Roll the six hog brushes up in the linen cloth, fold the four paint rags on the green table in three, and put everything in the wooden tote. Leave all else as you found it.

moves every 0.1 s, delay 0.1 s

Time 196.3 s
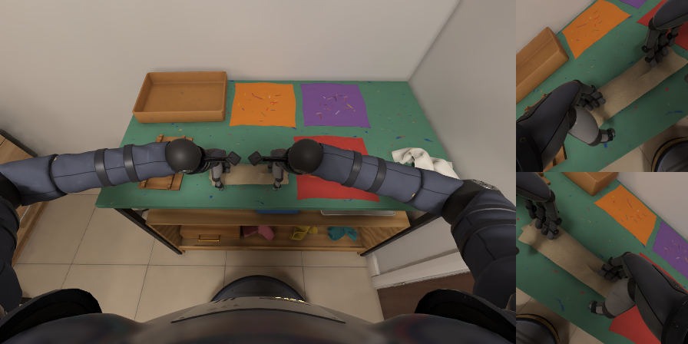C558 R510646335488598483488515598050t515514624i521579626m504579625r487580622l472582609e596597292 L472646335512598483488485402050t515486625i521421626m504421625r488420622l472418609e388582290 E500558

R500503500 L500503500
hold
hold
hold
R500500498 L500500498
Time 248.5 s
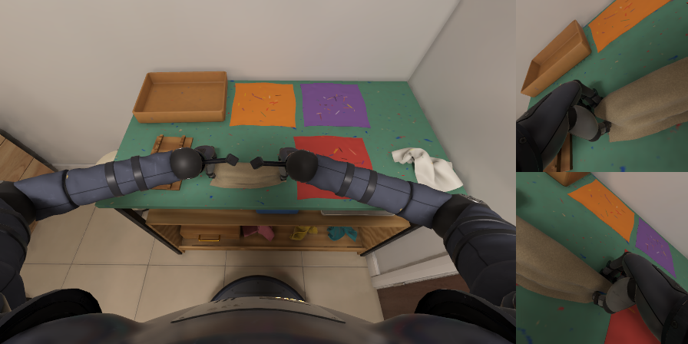C558 R518653344495600499504501600020t515529624i521564625m504565625r488561622l472563609e594603287 L462653345505600499507499400019t515469623i521437625m504433624r488439621l472437609e389590286 E500558

Ll500501500
Rr500499500 Li500502500m500501500
Rl500499500 Lt500498500r500501500
Rt501503500 Li500502500
Lm500501500l500501500
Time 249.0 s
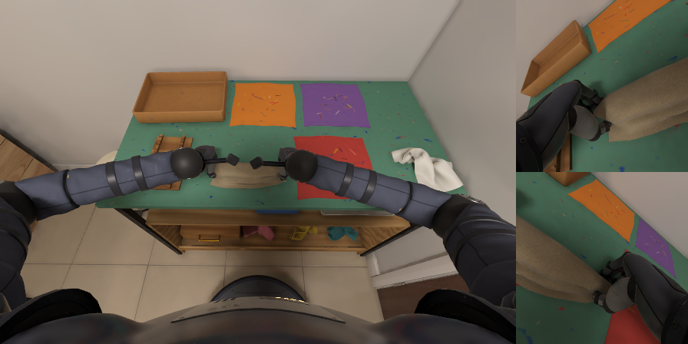C558 R517653344495600499504501600018t515530623i521563625m504564625r488559622l472561609e594603287 L463653345505600499507499400017t515468623i521438625m504434625r488440621l472438609e389590286 E500558

Rm500499500 Lt501498500i500503499m500501500r500501500
Rt501504499r500499500 L501501500m500502500r500501500l500502500
Ri500497499 Lt501498500
Rm500499500l500499500 Lr500501500
Li500502500
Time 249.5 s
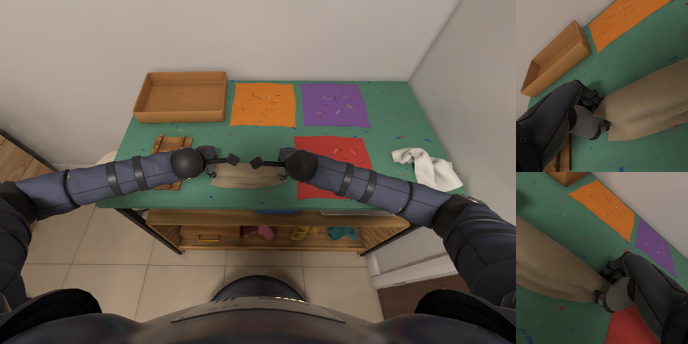C558 R517653344495600499504501600017t515531624i521562625m504563625r488558622l472561609e594603287 L463653346505600499507499400014t515467623i521439625m504436625r488441621l472440609e389590286 E500558

Ri500497500 Lt501498500i500503500
Lm500501500r500501500
Lt501497499m500501500l500501500
Rm500499500 Li500504499m500502500r500502500
Ri500497499r500499500
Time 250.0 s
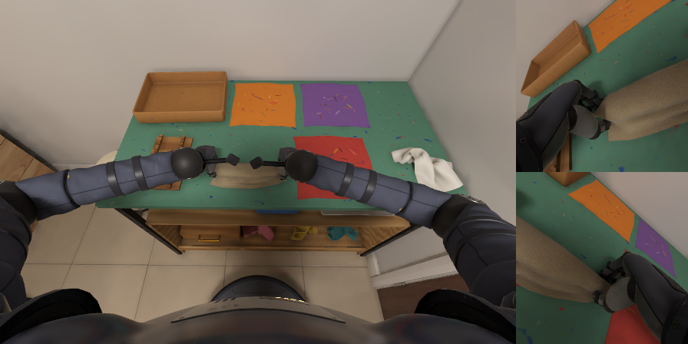C558 R517653344495600499504501600016t515531623i521562625m504562625r488558622l472560609e594603287 L463653346505600499507499400013t515466623i521440625m504437625r488442621l472441609e389590286 E500558

Ll501501500
hold
hold
hold
hold
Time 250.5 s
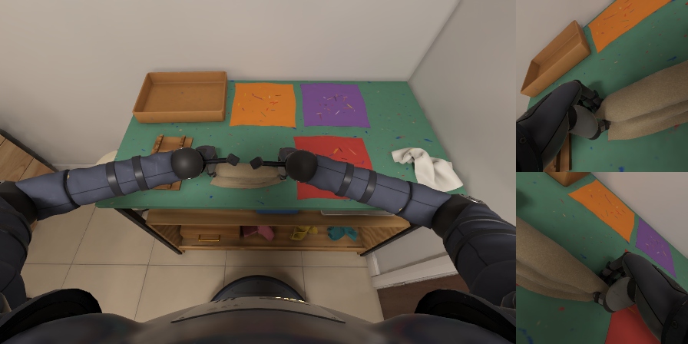C558 R517653344495600499504501600014t515533623i521560625m504562625r488557622l472560609e594603287 L463653345505600499507499400011t515466623i521441625m504438625r488444621l473442609e389590286 E500558

R500500500
Lt500498500
Rt500502500
Rt500501500
Rl501499500
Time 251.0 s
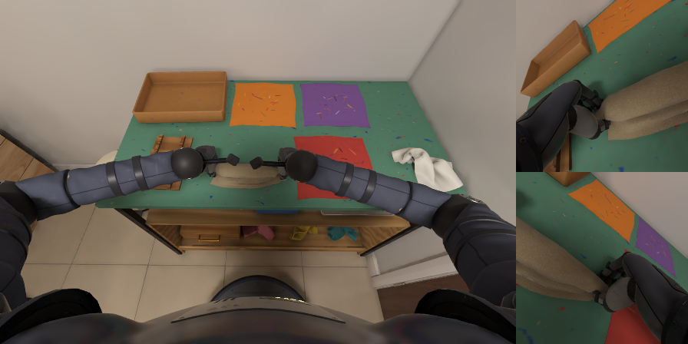C558 R517653344495600499504501600012t515533623i521560625m504562625r488557622l472560609e594603287 L463653345505600499507499400010t515465623i521441625m504438625r488444621l473442609e389590286 E500558

Ri500499500 Lr500501500l500501500
hold
Lm500501500
Rt500501500
hold
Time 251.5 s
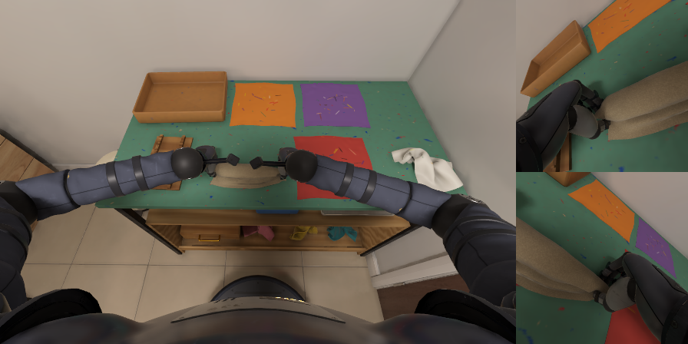C558 R517653344495600499504501600012t515533623i521560625m504562625r488557622l473559609e594603287 L463653345505600499507499400010t515465623i521441625m504439625r488445621l473443609e389590286 E500558

Rt500502500m500499500 Lt501497499i500503499
Ri500498500r500499500
Rl500499500
Rt500503499m500499500
Ri500498499r500499500
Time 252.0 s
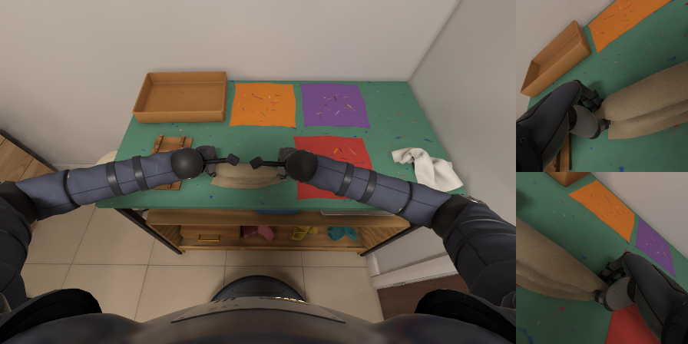C558 R517653344495600499504501600011t515534624i521559625m504561625r488556622l473558609e594603287 L463653345505600499507499400009t515464623i521442625m504439625r488445621l473443609e389590286 E500558

Rm500499500l500499500
Rt500501500i500498500
Ri500499500
hold
Ri500499500r500499500
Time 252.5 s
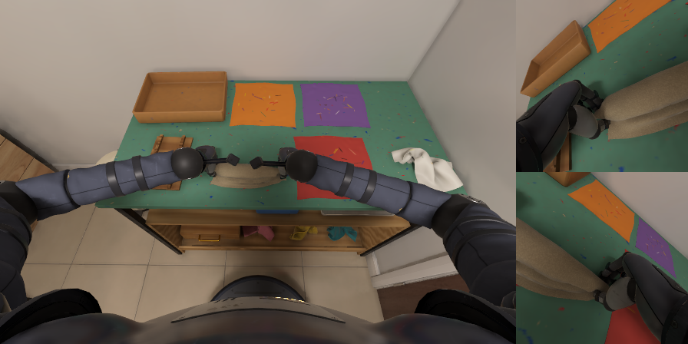C558 R517653344495600499504501600009t515535623i521558625m504560625r488555622l473557609e594603287 L463653345505600499507499400009t515464623i521442625m504439625r488445621l473443609e389590286 E500558

hold
hold
Rl500499500
hold
Rm500499500
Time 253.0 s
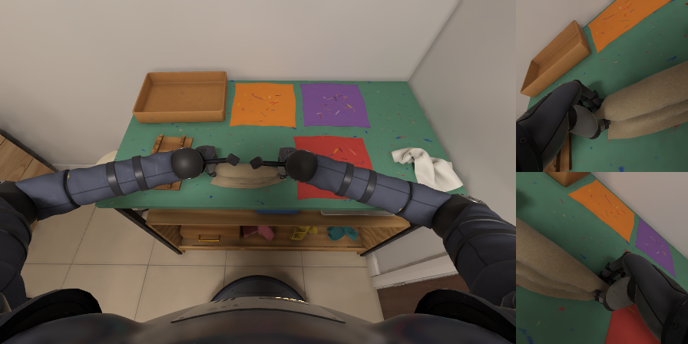C558 R517653344495600499504501600009t515535623i521559625m504560625r488554622l473557609e594603287 L463653345505600499507499400009t515464623i521442625m504439625r488445621l473443609e389590286 E500558

Ri500498499
hold
hold
hold
Ri500499500
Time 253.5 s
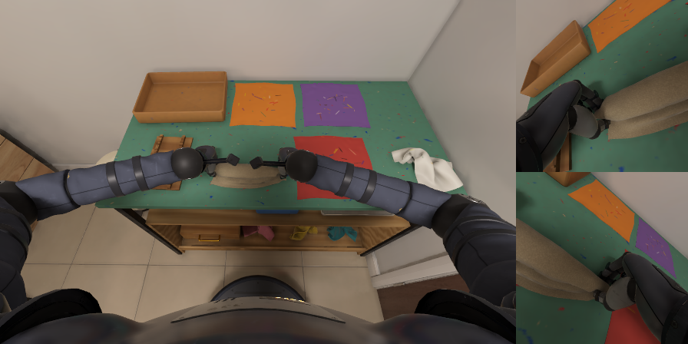C558 R517653344495600499504501600008t515535623i521558625m504559625r488554622l473556609e594603287 L463653345505600499507499400008t515464623i521442625m504439625r488445621l473443609e389590286 E500558

hold
hold
hold
hold
hold
